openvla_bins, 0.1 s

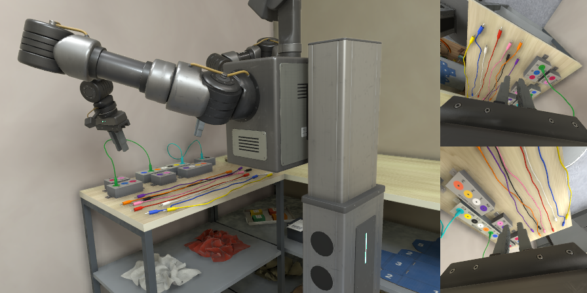R -90 -52 1315, -25 97 5, 40 15 -90, 16. L -323 2 1078, 23 86 45, -84 -6 54, 16. Base. Camera 380, -5 -98 -18

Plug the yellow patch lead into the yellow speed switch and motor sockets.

142 129 130 132 122 119 38 136 130 127 120 137 136 38 128 128 128
